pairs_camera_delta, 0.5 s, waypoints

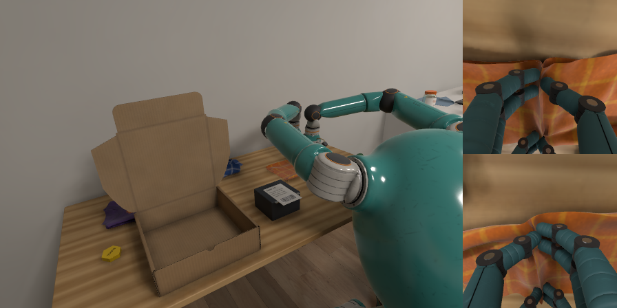R 355 45 1184, 7 91 42, -85 27 -45, 0, tips 0 -7 145, 12 4 146, -12 4 147. L 297 12 1275, 9 92 38, 86 -26 44, 0, tips 0 9 145, 12 -8 146, -12 -8 147. Base. Camera 1362, -9 -92 -39

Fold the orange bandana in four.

R: position x=-3 y=-53 z=-25 rotation rx=-0.1 ry=+0.0 rz=+0.2 grip=+1 thumb thumb_x=+0 thumb_y=+27 thumb_z=-17 index index_x=+0 index_y=-21 index_z=-11 middle middle_x=+0 middle_y=-23 middle_z=-13 | L: position x=-7 y=-54 z=-23 rotation rx=+0.1 ry=+0.2 rz=+0.4 thumb thumb_x=+0 thumb_y=-28 thumb_z=-17 index index_x=+0 index_y=+21 index_z=-11 middle middle_x=+0 middle_y=+22 middle_z=-11
